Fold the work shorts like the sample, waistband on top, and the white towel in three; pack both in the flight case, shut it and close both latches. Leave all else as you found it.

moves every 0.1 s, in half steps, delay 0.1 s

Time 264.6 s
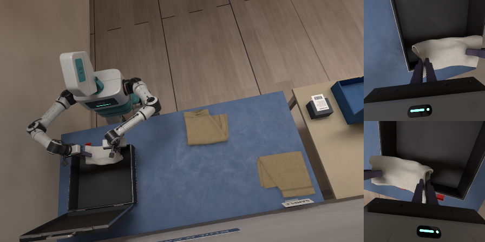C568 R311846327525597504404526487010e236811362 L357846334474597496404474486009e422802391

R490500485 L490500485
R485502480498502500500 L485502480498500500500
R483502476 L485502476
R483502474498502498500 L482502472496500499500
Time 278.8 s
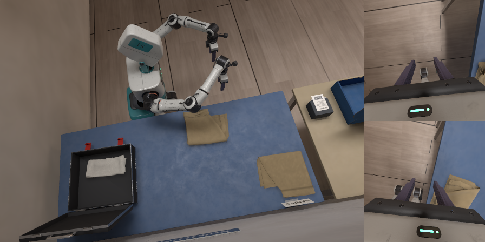C568 R534850448500600500519500402062e492805393 L523850508500600500519500402062e465799548

B570500499
B569500499
B567500499
B565500499
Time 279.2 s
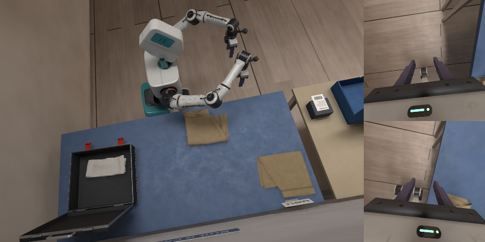C568 R565850453500600500519500402062e522805399 L553850514500600500519500402062e495799554

B562500500
B558500500
B554500500
B550500499
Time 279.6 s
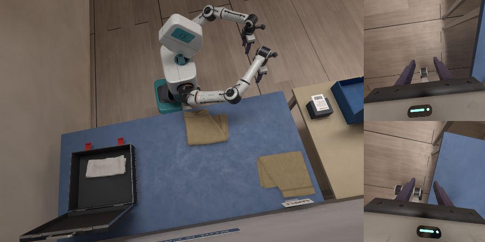C568 R592850458500600500519500402062e548805404 L580850519500600500519500402062e521799559

B545500499
B539500500
B533500500
B527500500
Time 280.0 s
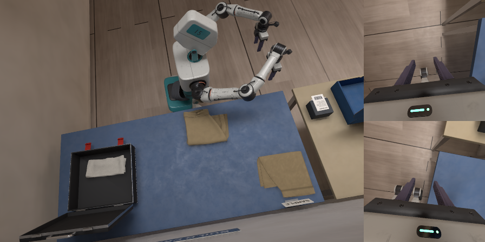C568 R610850462500600500519500402062e566805407 L599850522500600500519500402062e539799562

B521500500
B514500500
B507500500
B502500498
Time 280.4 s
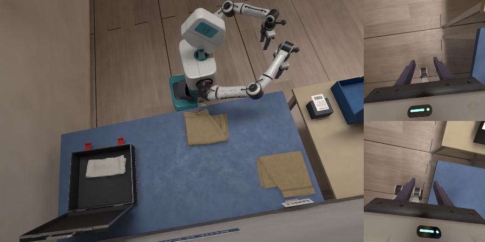C568 R619850463500600500519500402062e572805409 L607850524500600500519500402062e546799564

B500500494
B500500487
B500500481
B500500474
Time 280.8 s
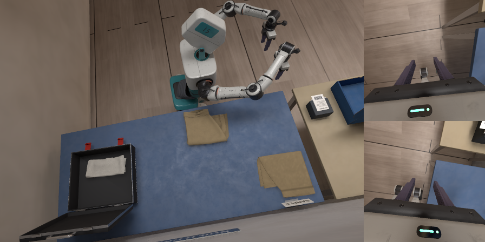C568 R618850459500600500516500401062e569805405 L608850520500600500516500401062e549799561

R500500498500502500500 L500500498 B500500468
B501500462
L500500498 B501500456
B500500451
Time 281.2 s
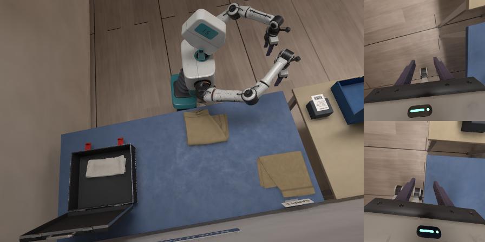C568 R614850442500600500503500400062e560805395 L612850503500600500503500400062e558799552

R500500498 L500498498 B500500446
B500500441
B500500436
R498500500 B500500433
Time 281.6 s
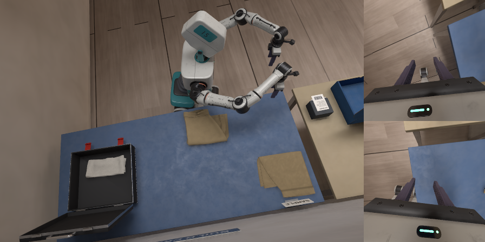C568 R606850421500600500487500401062e543806382 L614850482500600500488500401062e569799537

L500500500 B500500429
B500500426
B500500423
L500500498 B500500421
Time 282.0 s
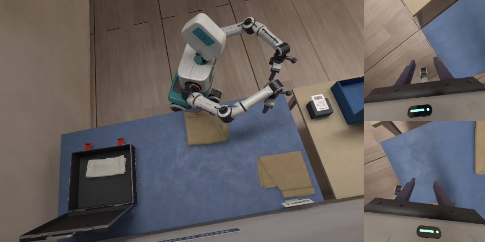C568 R589850395500600500466500406062e518806370 L610850452500600500466500406062e579799515

B500500419
R500500498 B500500418
B500500418
B500500418
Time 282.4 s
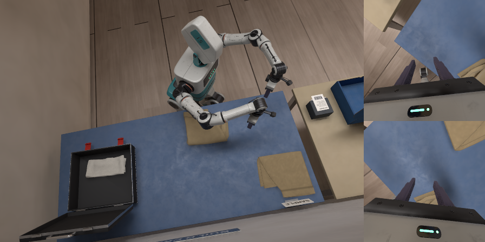C568 R564850370500600500443500418062e488806364 L598850420500600500443500418062e584799488

B500500418
B500500419
B500500421
B500500423
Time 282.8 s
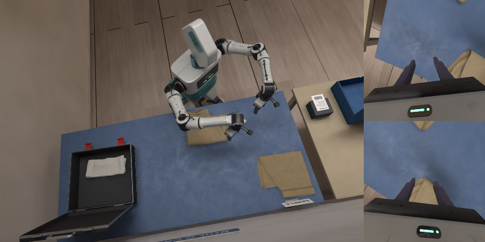C568 R532850352500600500424500435062e458806365 L579850392500600500425500434062e582799462

R500500502 B500500425
B500500428
B500500432
B500500436
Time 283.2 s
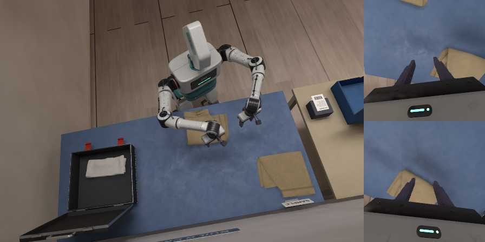C568 R501850344500600500411500454062e432806373 L555850372500600500412500453062e575799440

B500500441
L502500502 B500500445
R502500500 B500500450
B500500456
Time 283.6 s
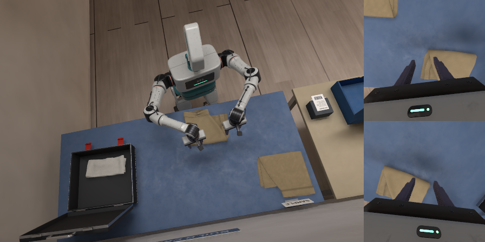C568 R476850342500600500404500471062e414806383 L535850360500600500405500470062e566799424

B500500462
B500500467
B500500473
B500500480
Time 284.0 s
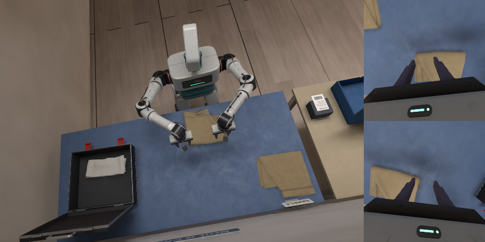C568 R460850343500600500402500482062e404806390 L520850355500600500402500481062e560799415

R502500500 L502500500 B500500486
B500500493
R502500500
hold
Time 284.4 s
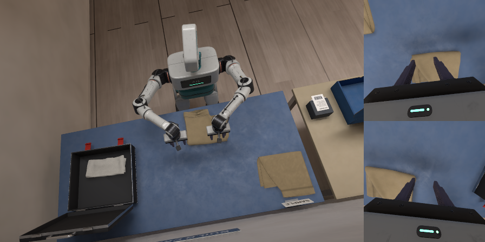C568 R455850344500600500401500485062e402806392 L516850353500600500401500485062e558799413

hold
hold
R502502504500506500504 L502502502500506500504
R507504505502514502500 L504504503498514502500
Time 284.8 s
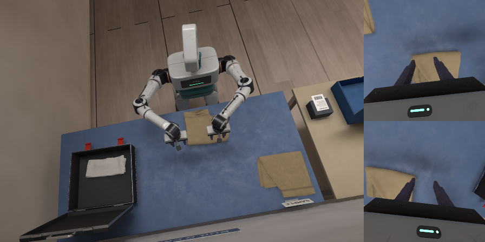C568 R456850344500600500401500486062e402806392 L516850353500600500401500485062e558799413

R509506507502520502500 L504506503498520502500
R511508511502524502500 L504508503498524502500
R512512513504528501500 L505510505499528504500
R514512512504532501500 L507512507499532504500
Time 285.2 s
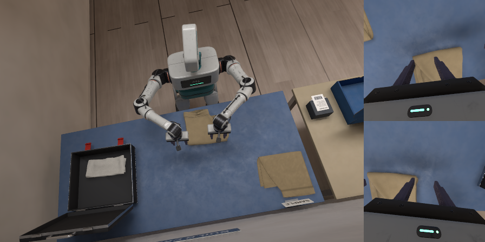C568 R458852346499600503400499505066e404806392 L517852354497600499400497505066e563801414

R516514512504536501500 L509514507499534504500
R516516514504536501500 L507516507499536504500
R516516512504534501500 L507516507499536504500e523508505
R516514512504534501500 L507516507499536504500
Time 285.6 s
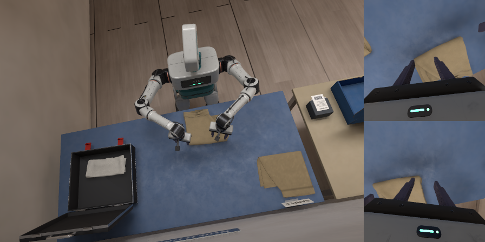C568 R461855349499600506404497529066e406806391 L519855356494600499404495529066e569804415

R516516512504536501500 L507516507499534504500
R518518512504536503500 L507518507499534504500
R518518512504534503500 L505518507497536504500
R516518512504534501500 L505520507497536504500
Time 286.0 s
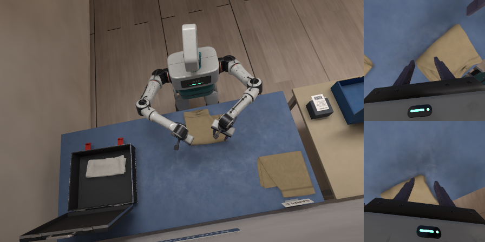C568 R465859351499600509416494554066e408807390 L520859357491600499416493554066e574807415

R516520512506536501500 L505520507499534504500
R517520510506536501500 L505520505500534504500
R519520510504536500500e504500500 L507522507500536504500e510512501
R520522512504536500500 L507522507503534506500
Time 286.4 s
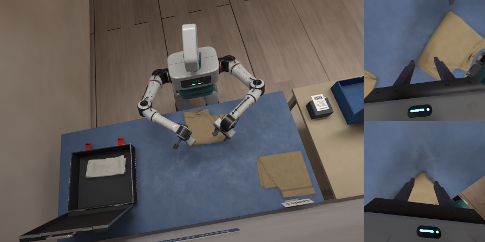C568 R469863354501599513434490575066e409808390 L521864359487599501434490575066e577811415

R522522511506536499500 L505522509503534506500
R523526509506534497500 L505524509502536504500
R521526509504534498500 L505526509502534504500
R517526508506536499500 L505526507503534506500
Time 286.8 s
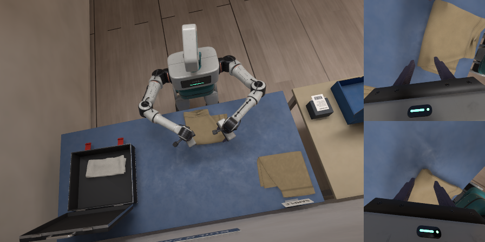C568 R474869356506599516457488589066e409810389 L523869361485599507457487589066e578816415

R515526506506536499500 L505526507503534506500
R511528505506534499500 L503528506502532504500
R505528505504522500500 L500528504502522502500
R502528502502510500500 L500528502502510502500e500508498
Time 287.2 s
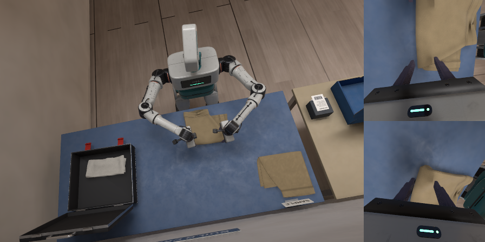C568 R476875358510598519481483597066e408813388 L523875362484598513481484597066e578820413

R500528502 L500530502500504500500
R498530502 L500528502
R500530500 L498530502500500500500
R500528500 L500530502
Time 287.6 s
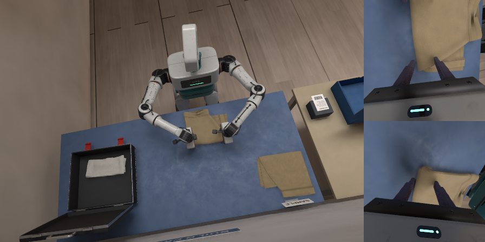C568 R476881358511598519484483597066e407816387 L523881363484598514484483597066e579823413

R500526502 L500528502
R500524502 L500522500
R500520500 L500518500
R500516500 L500516500
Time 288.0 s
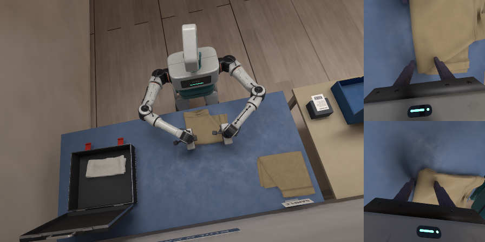C568 R477887358511598519484483597066e407818387 L523887363484598514484483597066e580825413

hold
hold
R500504500502500500500
hold
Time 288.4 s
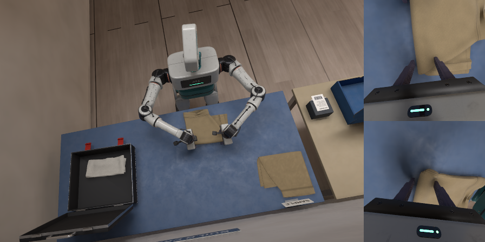C568 R477888358511598519484483597066e407819387 L523888363484598514484483597066e580826413

hold
R498504502502500502494 L500504502504500501494
R499504506504500501488 L499504504506500501488
R497504508506500501500 L499504508506500501500
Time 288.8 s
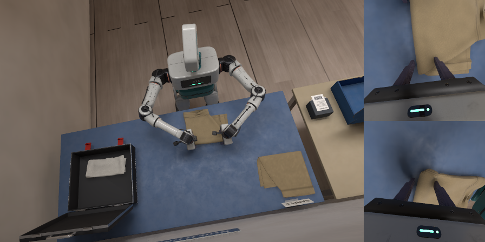C568 R477888358511597520484482597067e407819387 L523888363483597515484482597066e579826413

R497504510508500501482 L497504510508500501483
R497504510508500501500 L497504510508500501500
R499504508508500501490 L497504508508500501490
R499504510508500503490e510498499 L497504510508500501490
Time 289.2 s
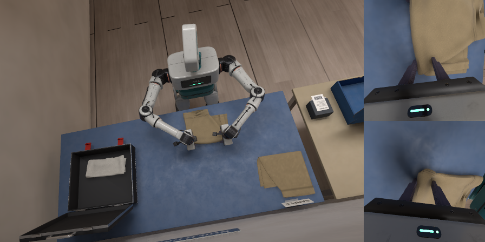C568 R476888360510597524484478596041e408820386 L523888364483597519484478596040e578826412

R499502508506500501494 L499502510506500501495
R497502510 L498502512506500501500
R497502510502500500490 L497502510504500501492
R497502510502500502500 L497500508
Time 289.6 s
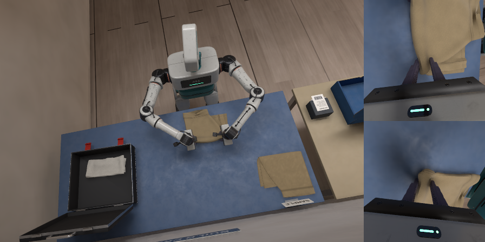C568 R476888361510596527484475595032e408819386 L523888366482596523484474595028e579827412

R499500506502500502490 L499498506500500500494
R499500506500500500490 L499498506
R499500506 L499500506
hold
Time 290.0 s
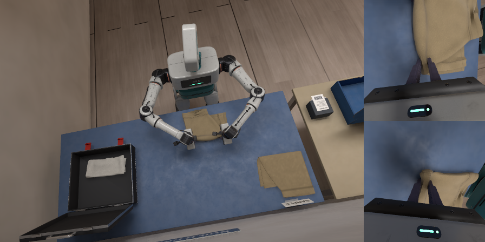C568 R476888363510596527484474595023e407819387 L523888368482596523484474595023e579827413

hold
R500502500500500500490 L500500500500500500490
R500500500500500500490 L500500500500500500490
R500502500500500500492 L500502500500500500493
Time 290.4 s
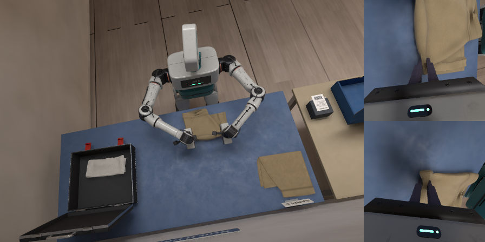C568 R476888363510596527484474595017e407819387 L522888368482596523484474595014e580827413

R500504500500500500492 L500502500500500500493
R500504500500500500492 L500502500500500500493
L502502500500500500494
R500504498500500500493 L502502500500500500494
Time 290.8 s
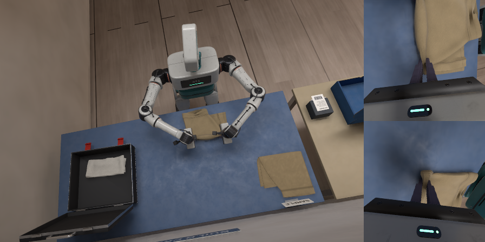C568 R476887364510596528484474595014e407819387 L522888368482596523484474595011e580827413

R500504498500500502493 L500502500500500500494
R500506498498500502494 L500502500
R498504498498500500500
R498504498
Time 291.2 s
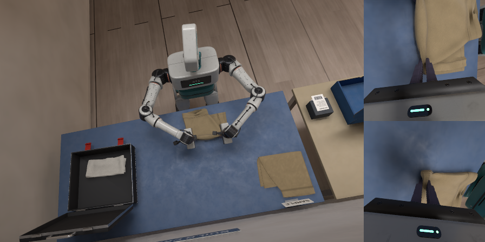C568 R476887364510596528484474595013e407819387 L522888368482596522484475595010e580827413

hold
hold
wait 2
R500496500 L500494500
R500486502 L498484502
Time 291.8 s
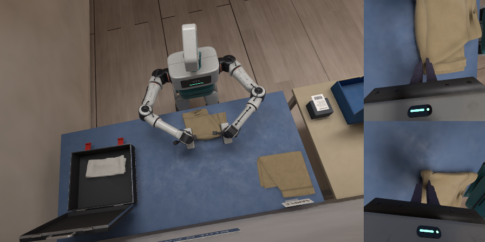C568 R476887364510596528484474595013e407819387 L523887368482596523484475595010e580826413

R500476502 L497472504
R499466504 L497466506e496476500
R499460506498500500500 L499462508
R499458508 L499458508498500498500
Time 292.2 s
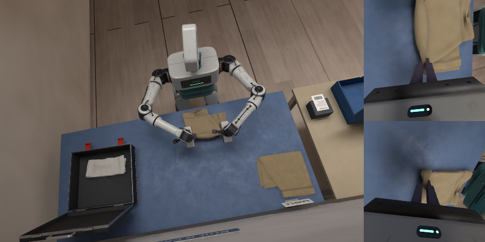C568 R475880365509596527484475596012e406815388 L522880369482596522484475595010e580822414

R499458510498500498500 L499458508
R497458510496500499500 L497458510498502500500
R497458510 L497458510496502500500
R499458510496500499500 L498458512496500499500
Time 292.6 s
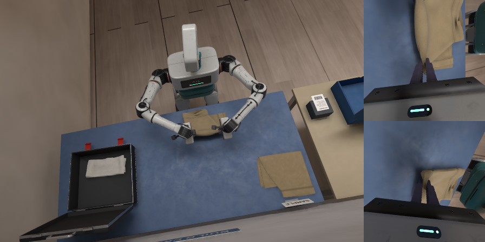C568 R475871367510596524484477596012e404811390 L522871372483596520485478596010e581818415

R499458510494500499500 L498460512496500499500
R498460512494500499500e492472513 L498460512494500499500
R498462512496500499500 L499462510494500499500
R497466510496500499500 L499468510496500500500e503476512
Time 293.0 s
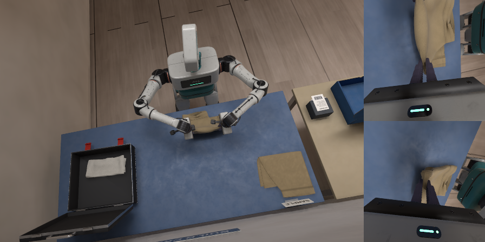C568 R475862370511597520484482597012e402806392 L521862374484597515484482597010e582814417

R499472508 L497474508498500500500e503482510
R499478506498500500500 L499480506498500498500e501488506
R500490504498500500500 L500490504
L500496502500500500500
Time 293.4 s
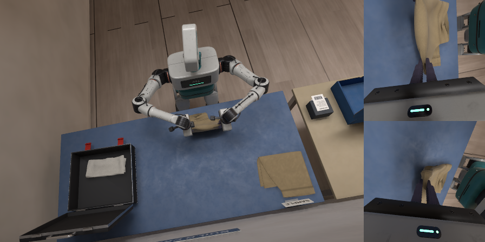C568 R475857371511598518484484597012e401803394 L521857376484598513484484597010e582811419

hold
R500498498
hold
hold
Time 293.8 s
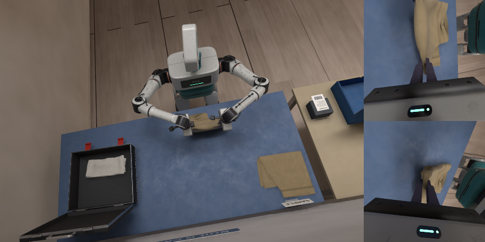C568 R475857371511598518484484597012e401803394 L521857376484598513484484597010e582811419

R500490504496500499500 L498490502496500500500
R499480506494500499500 L499480506494500499500
R497468508492500499500 L499468510492500499500
R497462510492500499500 L499464510492500499500
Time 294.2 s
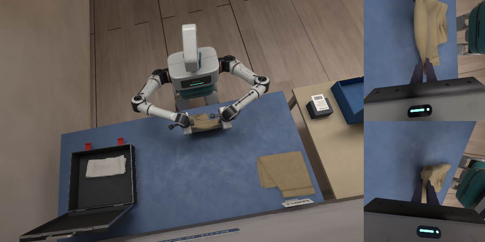C568 R474853372512598514484488598012e400801395 L521853377484598509484488598010e583809421

R499458510492500497500 L499460508492500497500
R499460508490500497500 L497460508490500497500
R499460506488500498500 L497460506488500498500
R499460504488500498500 L499460504488500498500
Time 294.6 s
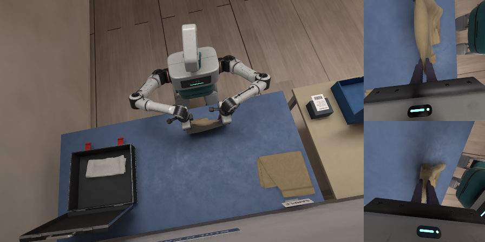C568 R474844374514599505484497599012e398797398 L520844378486599501484497599010e584804423

R498466502490500499500 L500466502490500499500
R500474502492500499500 L500474502492500499500e501482512
R502486500 L500486502
R500494500
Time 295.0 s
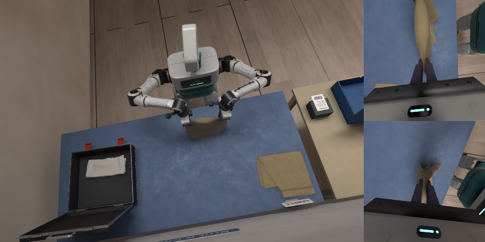C568 R474839374514599499484503599012e397794400 L520839379487599495484503599010e584801425

L500500498
hold
hold
hold
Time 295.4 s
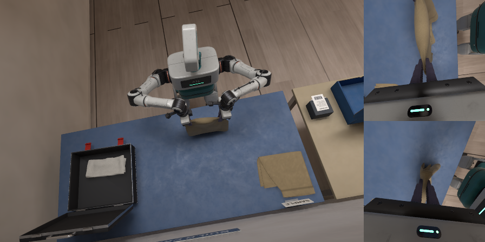C568 R474839374514599499484503599012e397794400 L520839379487599495484503599010e584801425

R500494500e499490504 L500494500
R500484500e499480504 L500484500e500484502
R500472500e498472502 L500472502e500472502
R500464500e500464500 L500464502e500464502
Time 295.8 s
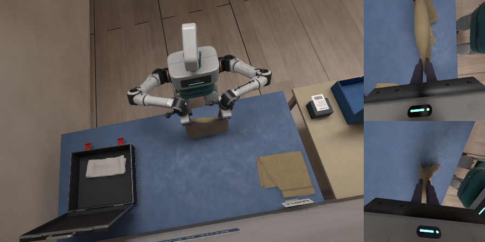C568 R474835374514599499484503599012e397790401 L520835379487599495484503599010e584797426

R500454500e500458502 L500454500e500458500
R500446502e502454502 L500446500e496454500
R500452502e500458502 L500452500e498456500
R500460500e500460500 L500460500e500460500
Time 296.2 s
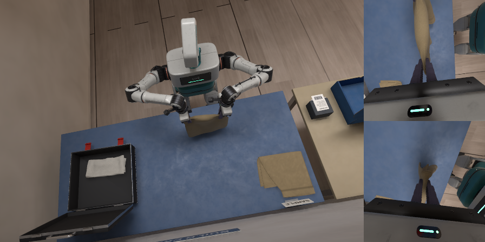C568 R474823374514599499484503599012e398780401 L520823379487599495484503599010e583787426

R500460498e498460500 L500462500e500460500
R500458500e498460500 L500460500e500460500
R500460502e498460500 L500460502e502462500
R500460500e498460500 L500460500e502460500
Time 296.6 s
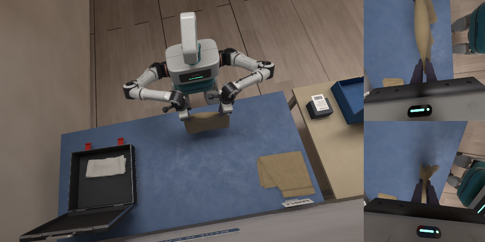C568 R474815374514599499484503599012e398771401 L520816379487599495484503599010e583779425

R500460500e498460500 L500460500e500458500
R498458500e498460500 L500458500e500458500
R500456500e500458500 L500456500e500458500
R500458500e500458500 L500458500e500458500
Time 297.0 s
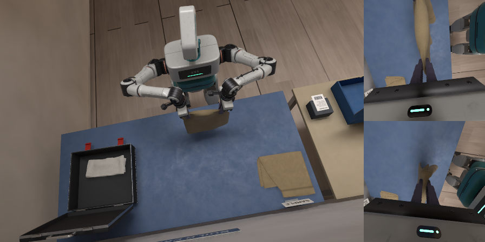C568 R474806374514599499484503599012e398762401 L520806379487599495484503599010e583769425

R500460500e500458500 L500460500e500458500
R500458500e500458500 L500458500e500458502
R500458500e500458500 L500458502e500460502
R500458502e500460500 L500460502e500460500
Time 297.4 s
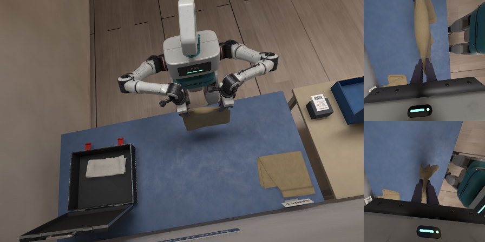C568 R474797374514599499484503599012e398753401 L520797379487599495484503599010e583760426

R500464500e498462500 L500464500e502462500
R500474500e496466499 L500474500e504466500
R500486500e496480499 L500486500e504480500
R500494500
